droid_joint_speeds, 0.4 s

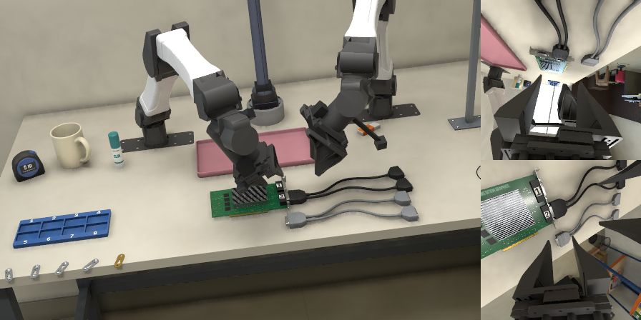R joints 24 41 61 64 63 32, 440 -27 93, 1 49 -87, 9 87 49, 39. L joints 21 20 92 50 49 -63, 415 75 96, -2 -70 -71, 100 -2 -1, 66. Camera 1704 -108 916, -85 1 -52, 8 99 -10

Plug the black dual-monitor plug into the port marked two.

done
